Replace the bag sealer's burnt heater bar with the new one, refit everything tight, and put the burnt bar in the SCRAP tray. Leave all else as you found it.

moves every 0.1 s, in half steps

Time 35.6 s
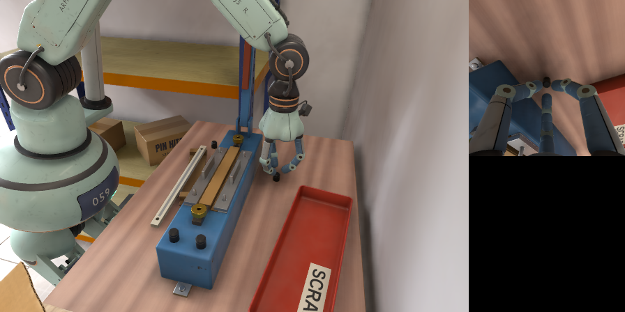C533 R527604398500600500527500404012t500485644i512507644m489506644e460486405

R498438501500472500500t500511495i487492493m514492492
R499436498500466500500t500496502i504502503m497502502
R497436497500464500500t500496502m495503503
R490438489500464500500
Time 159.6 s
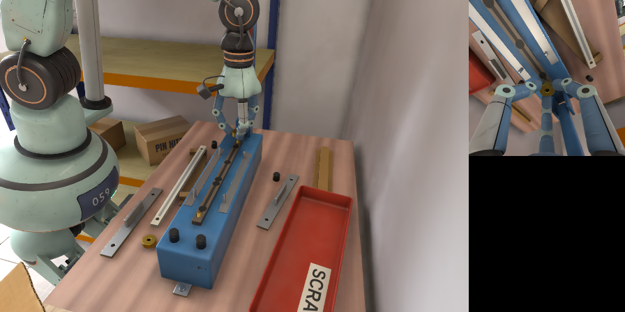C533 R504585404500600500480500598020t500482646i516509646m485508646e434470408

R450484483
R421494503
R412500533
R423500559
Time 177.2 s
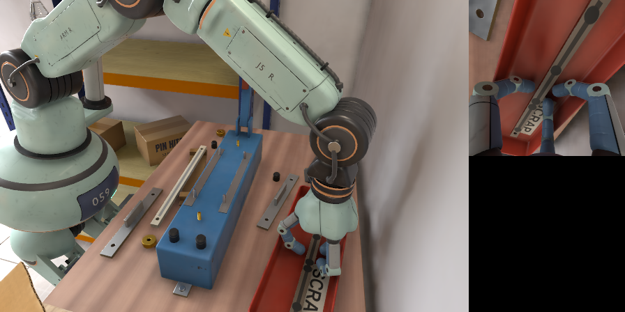C533 R537614339500600500591500458031t500470633i517511632m483511632e471509378

Rt500505499
Rt500505500
hold
hold
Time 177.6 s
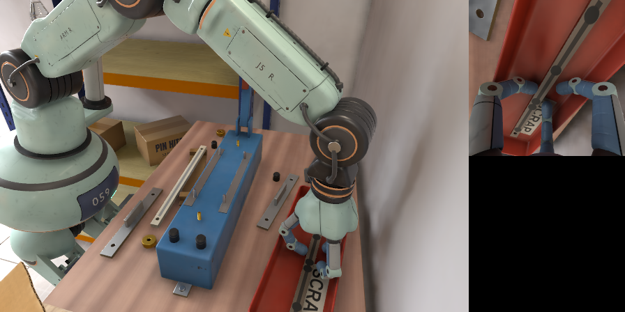C533 R537614339500600500591500458032t500476632i521513632m480512632e471509378

hold
R501476502
R497450505498498501500
R485430518494498500500
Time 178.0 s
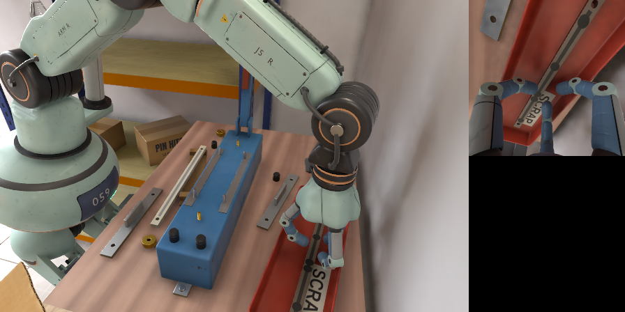C533 R537607340500600499591499459032t500476632i521513632m480512632e469506379

R470424531489498499500
R450432541489496499500
R433444547492496501500
R423456548492496501500
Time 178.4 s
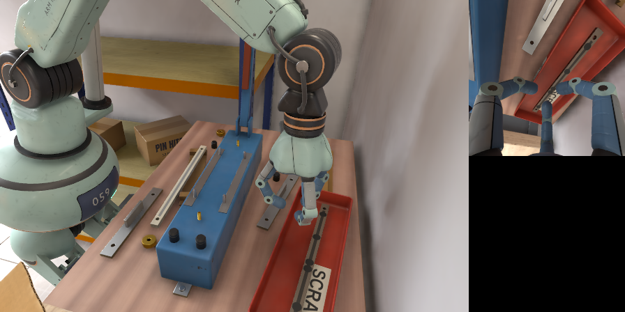C533 R525593349501600491592495461032t500476632i521513632m480512632e458489388

R419464548494496500500
R416470551496494499500
R416474553496494501500
R417480555494494502500
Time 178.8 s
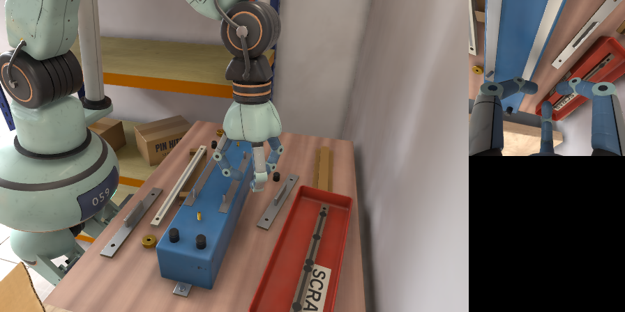C533 R509587359503599487593493465032t500476632i521513632m480512632e442475397

R417484556494494502500
R418490558496492501500
R419498562496492501500
R422508563496494501500
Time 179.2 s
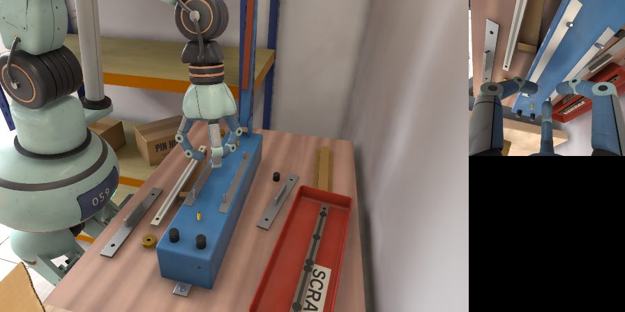C533 R491585372504598483595491471032t500476632i521513632m480512632e426467406

R426520564498494501500
R436540561
R447556557501498502500
R465566547
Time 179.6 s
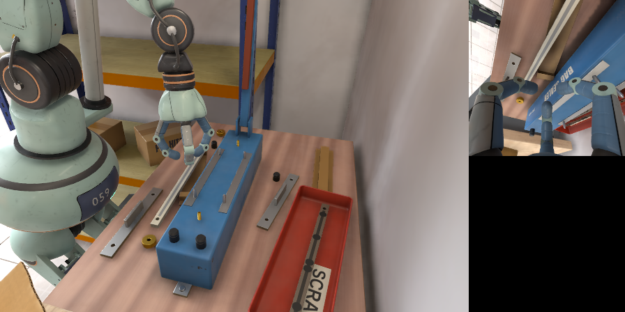C533 R476594387504598482596491474032t500476632i521513632m480512632e419465409

R480570534
R492560521502502499500
R498544513
R500522506500502500500
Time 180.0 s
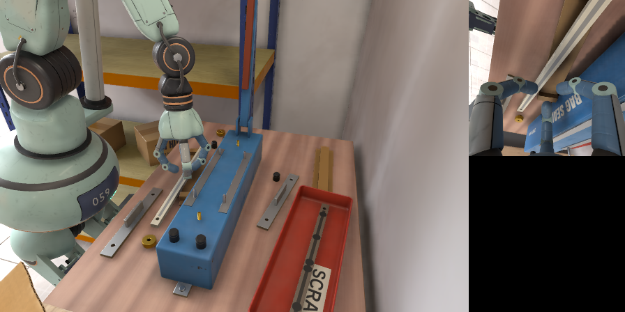C533 R475606392504598482596491473032t500476632i521513632m480512632e429468407

R499508503
hold
hold
R501514497504500499500t500497500i503501500m497502500
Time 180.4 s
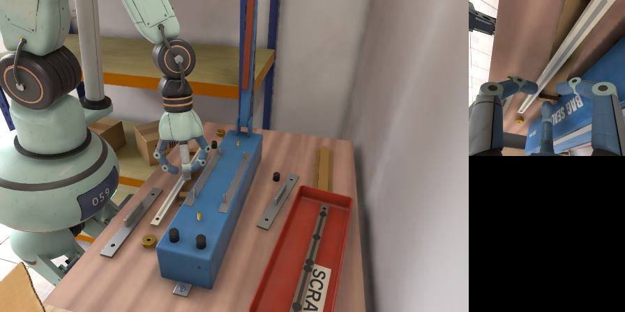C533 R475607392504598482596491473032t500476632i521513632m480512632e430468407

R501530497508498498500
R499532498510498497500
R500524500510500497500
R500512500506500498500
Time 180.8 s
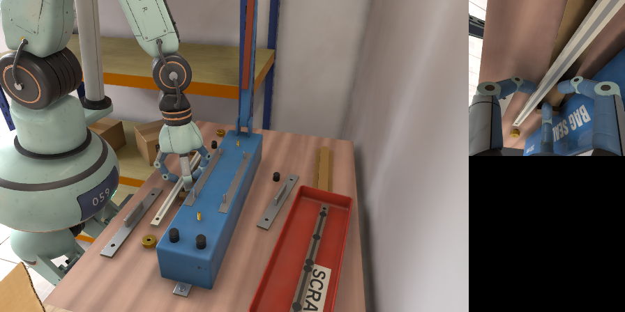C533 R475613392506599489596491472038t500473633i523514632m477514632e435471405

hold
hold
Rt500506500i496498500m504497500
R498500501
R499500503t500505500i496498500m504497500
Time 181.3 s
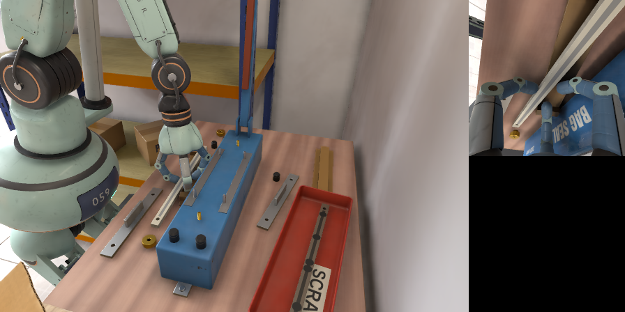C533 R475613392506599489596491473031t500477633i521512632m479512632e436471405

Rt500498500i496498500m504498500
Ri496498500m504498500
Ri496498500m504498500
Ri496497500m504498500
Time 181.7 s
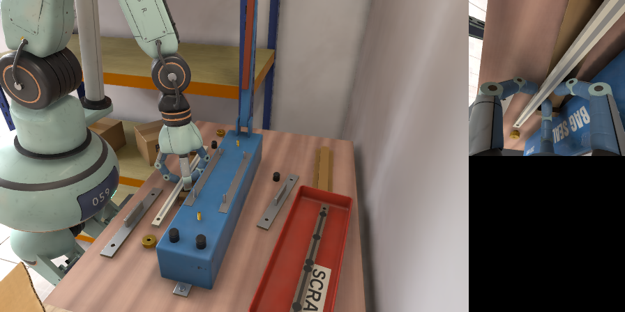C533 R475613392506599489596491473026t500476633i517510632m484509633e436471405

Ri496497500m504498500
Ri496497500m504498500
Ri496497500m504497500
Ri496497500m504497500
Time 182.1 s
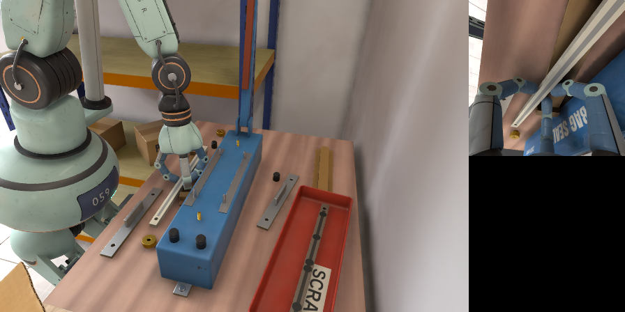C533 R475613392506599489596491473019t500475633i512507633m488507633e436471405

Ri496497500m504497500
Ri495497500m505498500
Ri495497500m505497500
Ri495497500m500500499
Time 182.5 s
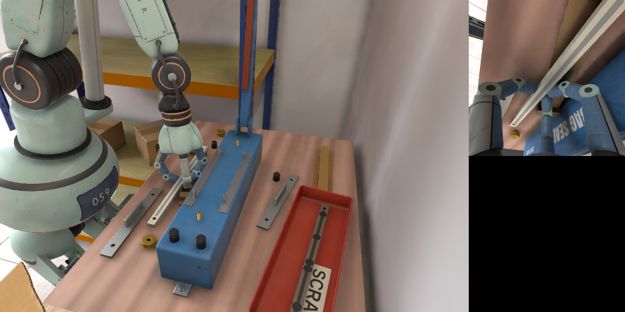C533 R475613392506599489596491473013t500475633i508505634m493504633e436471405

Rt500505499i498499498m501499498
Rt500508498i496498496m504497496
Rt500508497i495497494m506496495
Rt500506497m506496496
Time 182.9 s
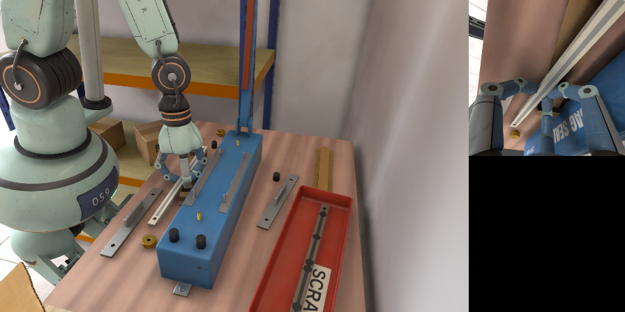C533 R475613392506599489596491473010t500477633i506505633m493505632e436471405

hold
Ri496496496
hold
hold
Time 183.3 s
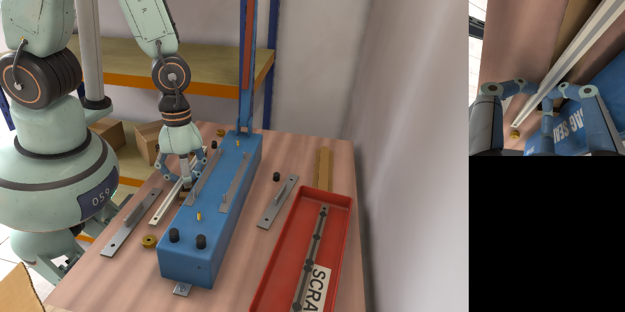C533 R475613392506599489596491473010t500477633i507505633m494505632e436471405

R500494500496500501500
R500486500492500502500
R500476500492500502500
R500474500492500502500
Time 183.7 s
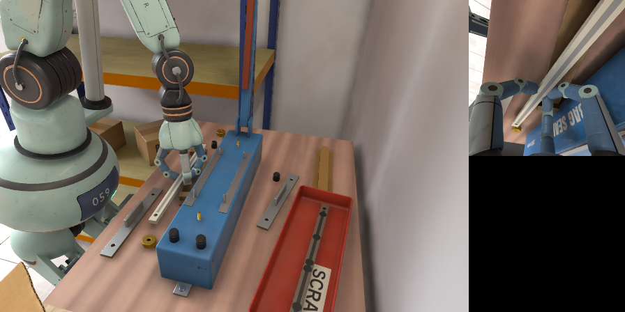C533 R475610392505599485596491473010t500477633i507505633m494505632e433470406

R500482500494502502500
Ri496496497m505496496
hold
hold
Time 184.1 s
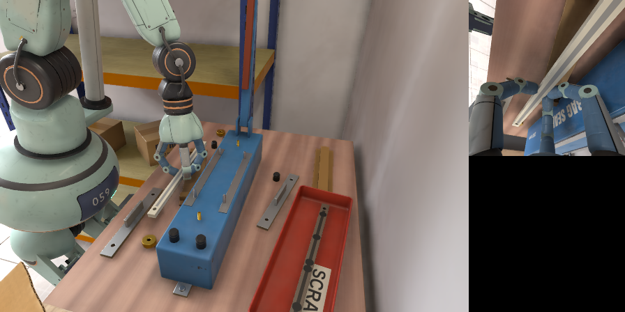C533 R475608392504598482596491472010t500477633i507505633m494505632e431469407

R503478495500496500500
R506452487500494500500
R513432477500494500500
R525424467500496500500
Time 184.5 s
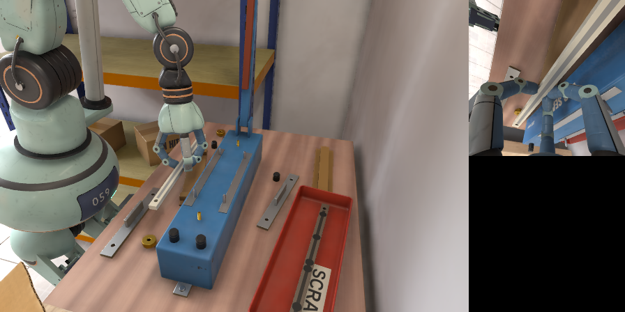C533 R476599389505598482597491476010t500477633i507505633m494505632e423466408

R545430456501498504500
R562448452503500510500
R576474456502502512500
R577500464501502510500
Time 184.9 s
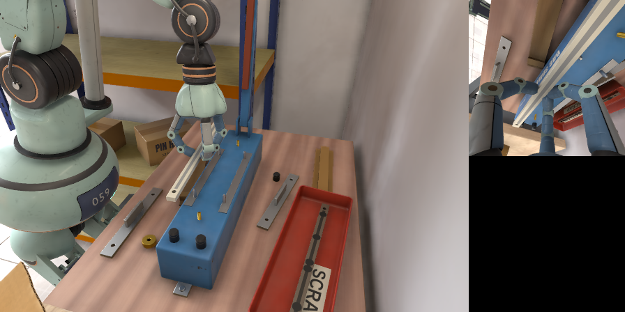C533 R488587379499599484597497476010t500477633i507505633m494505632e426467406

R560516472500502506500i496497497m506497496
R540520481
R520514489500502500500m504496496
hold
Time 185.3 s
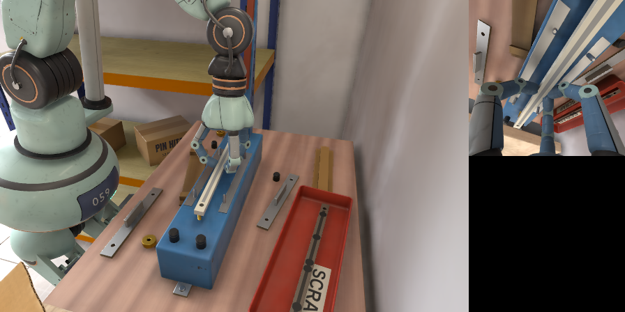C533 R498591374495599485597501474010t500477633i507505633m495505632e437472403

R500500500499500498500
hold
hold
R501500502500504500500
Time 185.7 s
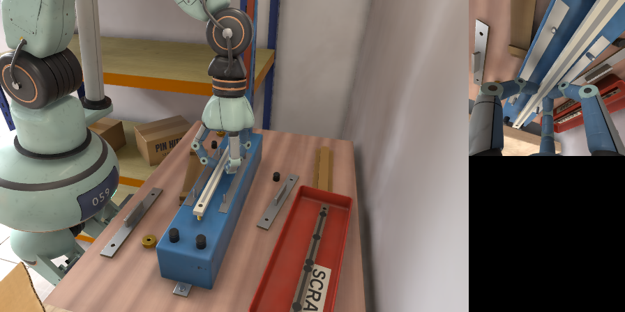C533 R498591374496599485597500474010t500477633i507505633m494505632e437472403

R499500503500506500500
hold
R500500500
hold
R500500500m505497496
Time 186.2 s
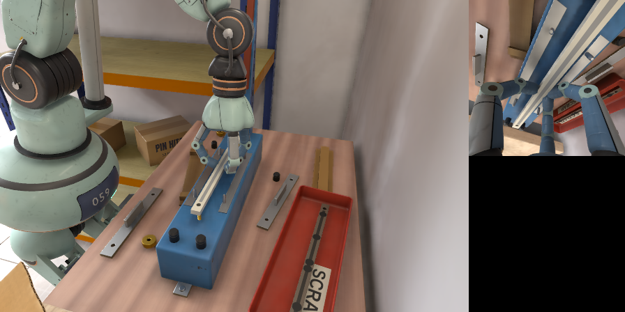C533 R498591375496599485596500472010t500477633i507505633m494505632e437472403

hold
R500506500
R500512500i496497498m504495497
R500514500
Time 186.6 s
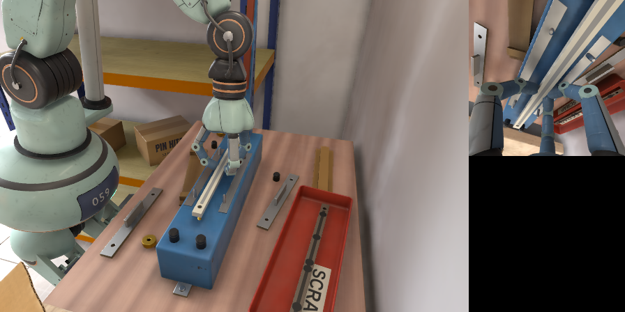C533 R498593375496599485596500472010t500477633i507505633m494505632e438472403

R500512500
hold
hold
hold
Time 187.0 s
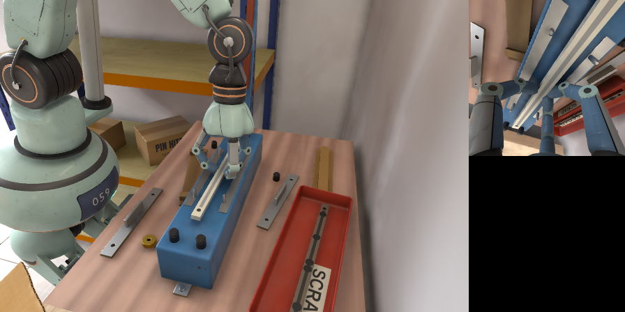C533 R498594375496599485596500472010t500477633i507505634m494505632e439473402

R500508500i496497497m505496496
R500514500
R500510500
hold
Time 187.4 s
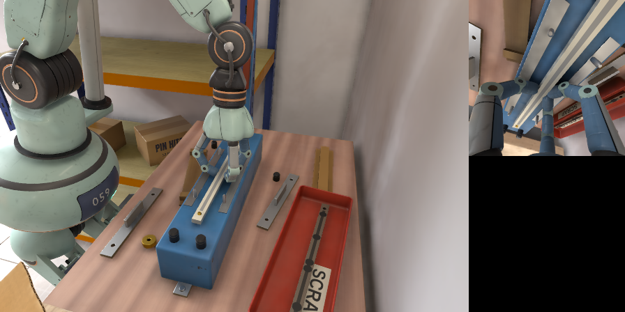C533 R498596375496599485596500472010t500477633i507505633m494505632e440473402

hold
R499502498t500503499i498499499m503498498
Rt500499500i500499500m501500500
Rt500498500i502501500m498501500
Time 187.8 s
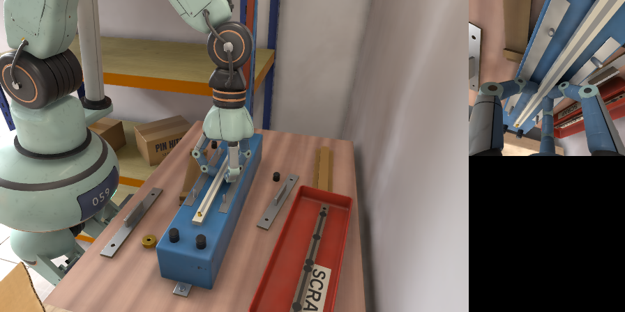C533 R498596375496599485596500472011t500477633i507505633m494505632e440473402

R500502500t500496499i504502500m496502500
Rt500491501i515508500m486508500
Rt500489501i519511499m485508500
Rt500494500i519510499m488506500
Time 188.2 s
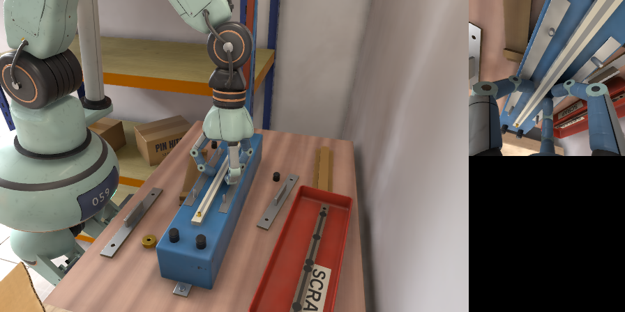C533 R498596375496599485596500472026t500470633i514509632m486510633e440473402

Rt500496500i515509500m493502500
Rt500500501i508507502
Rt500501501i501504504
Rt500502501i499503504
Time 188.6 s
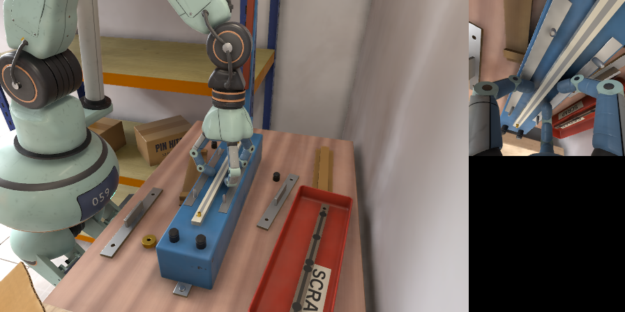C533 R497596375496599485596500472040t500471632i525511629m477513633e440473402

Ri498503503
Rt500503499i500503501m502499499
R501498497502500499500t500501500i499503502m500500499
R501490497506500500500i499504503m499500500
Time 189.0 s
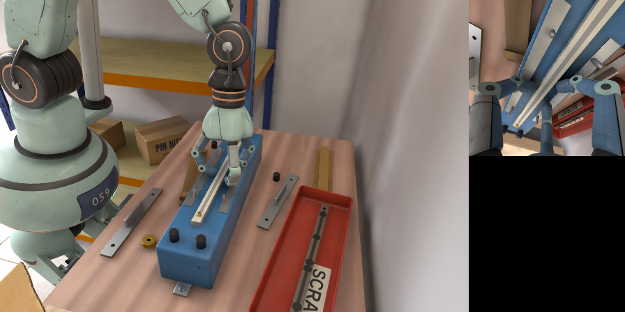C533 R497596375496599486596500472037t500473632i524511631m477513632e440473402

R502480499508500499500i499505503m499500501
R500474500510500497500i499503501
R500472500510500497500i500500499
R500474500510500497500i500499499
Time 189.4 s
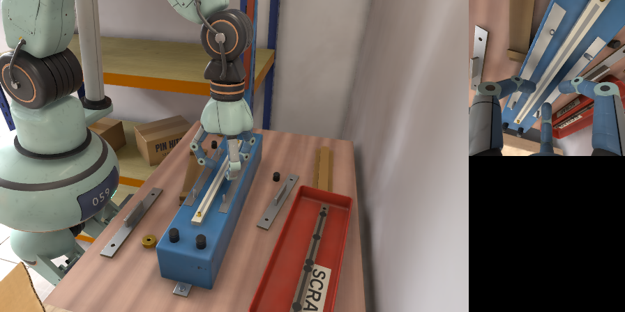C533 R498591375498600492596500472039t500473633i523515633m476513633e436471402

R500476500510500497500
R500480500510500497500i500499500
R500484500508500499500
hold
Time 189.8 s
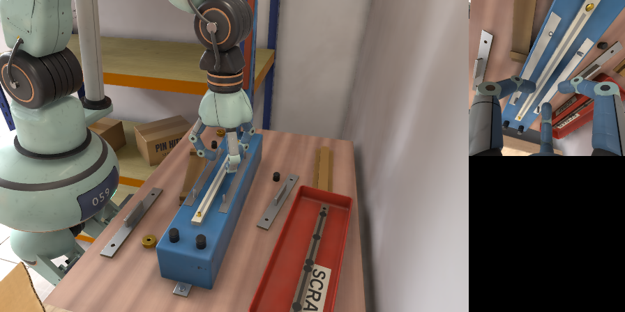C533 R498587375500600498596500472038t500473633i523514633m476513633e434470402

R500498500502500499500
hold
R500500500
Rt500498502i502501502m498501502
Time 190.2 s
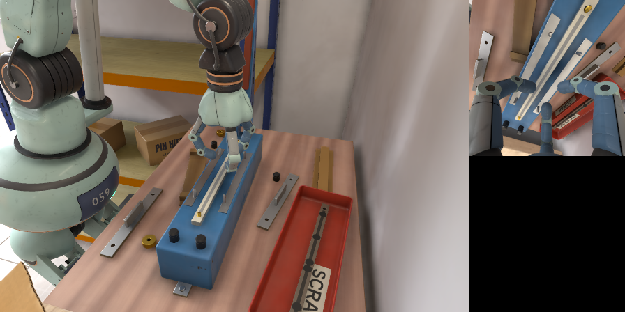C533 R498586375500600500596500472038t500473633i523513633m476513633e434470402

Rt500489508i511506509m489507509
Rt500468515i529517515m471517515
Rt500457512i539522512m462522512
Rt500460504i534520504m466520504
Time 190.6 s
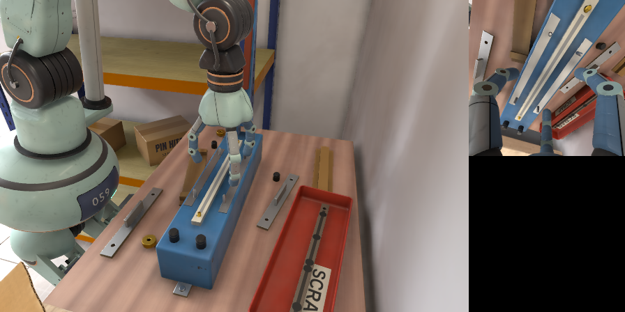C533 R498586375500600500596500472115t500435649i557533649m443533649e434470402

hold
Rt500489498i509505498m491505498
Ri504502499
hold
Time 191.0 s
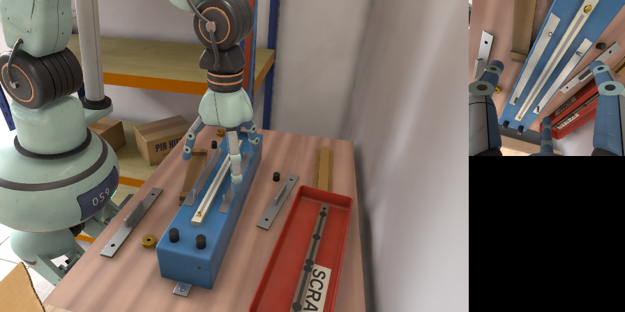C533 R498586375500600500596500472142t500418646i571541647m430540647e434470402

Rt500511501i493496501m506497500
Rt500528506i477487506m521488505
Rt500528505i475485505m525486505
Rt500524502i477487502m524486502
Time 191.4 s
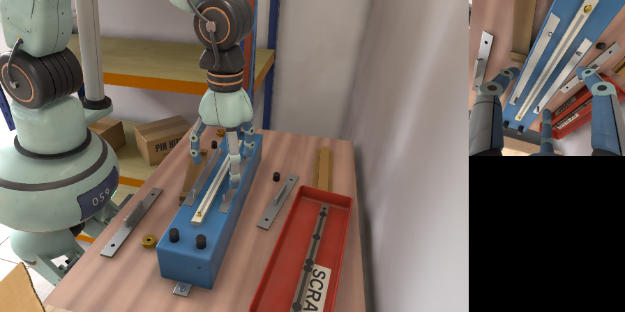C533 R498586375500600500596500472105t500442652i553530652m446531651e434470402

Rt500515499i484491499m517490499
Rt500512497i488493497m512493497
Rt500511496i490494496m510494496
Rt500509496i492495496m508496496
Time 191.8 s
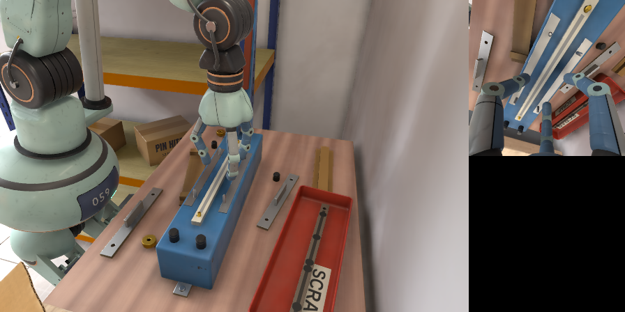C533 R498586375500600500596500472060t500462648i533519648m467519648e434470402

Rm505497498
hold
hold
R496486512500490500500t500505500i496498500m505497500
R489472525500480500500
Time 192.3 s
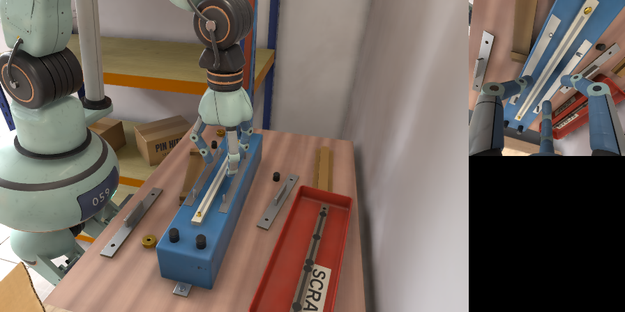C533 R498586375500600500596500473052t500466646i530517647m471517647e433470403

R482476542500472500500t500505500i496498500m505497500
R479488551500466500500t500505500i496498500m505497500
R477496558500462500500t500504500i496498500
R477500558500462500500t500504499i495497498m505497498
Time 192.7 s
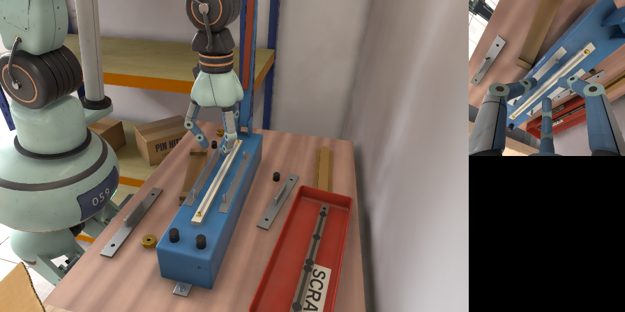C533 R493582386500600499600500499037t500474646i524514647m478513647e426467406

R477500558500462500500t500513495i483490493m517490492
R476500556501464502500t500504499i495497498m506497498
R477500558501464502500t500496501i503502502m495503502
R479500557503462501500t500493503
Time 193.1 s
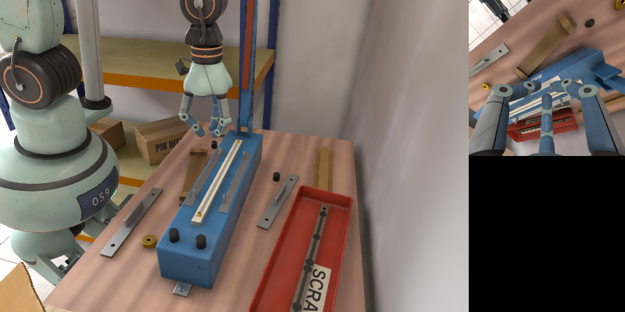C533 R489582397500600499597500524018t500481644i515508643m487507643e420465409

R481500557502462499500
R484500560500462500500
R488500561501464502500
R495500561503464501500
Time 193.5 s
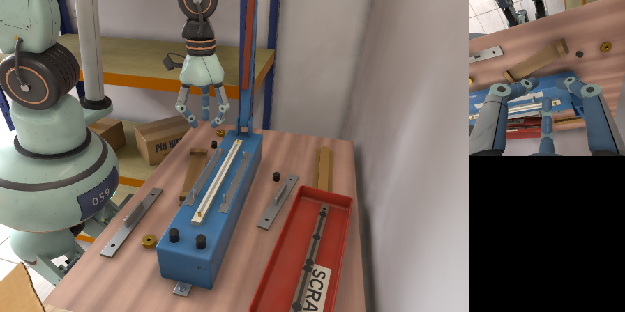C533 R485582412500600499585501553033t500475647i521512646m479512646e417465410

R501502561502464499500
R505502561500462500500
R510500562500462500500
R514500561503464501500
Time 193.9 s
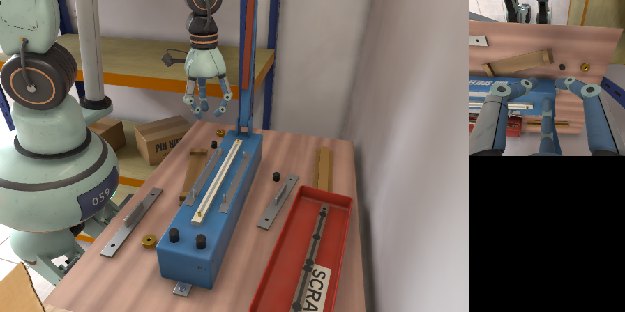C533 R486582426500600499566501575033t500475647i521512646m479512646e419465410

R513500559503464501500
R513500559502464499500
R515500558502462499500
R515504558500462500500
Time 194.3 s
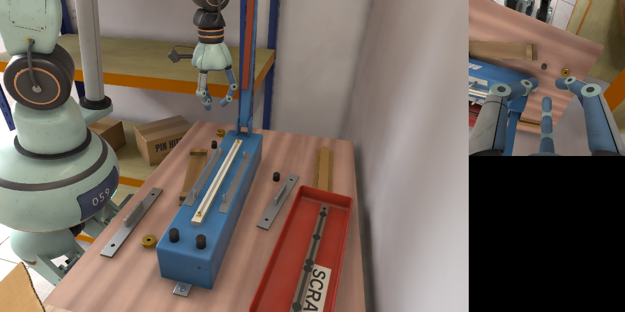C533 R489582437500600499546501589033t500475647i521512646m479512646e425466413

R514514556500464500500
R513526553502464499500
R509540541502462499500
R507550527500462500500
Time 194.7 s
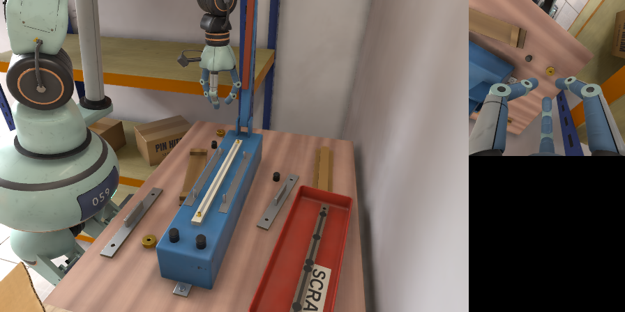C533 R492586449500600499519501598033t500475647i521512646m479512646e433469418

R505556515500464500500
R502560506502464499500
R500558500502466499500
R500552500500468500500
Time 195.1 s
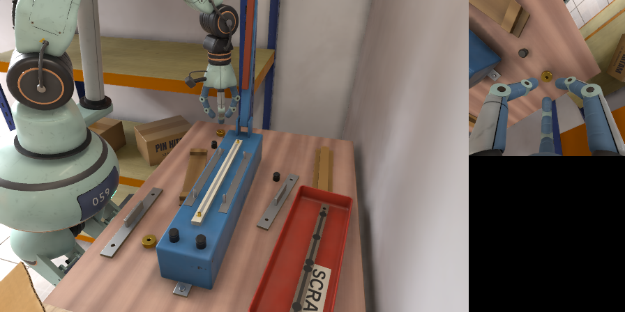C533 R493598452500600500491500600033t500475647i521512646m479512646e442473422

R500530500500480500500
R500510500
hold
hold
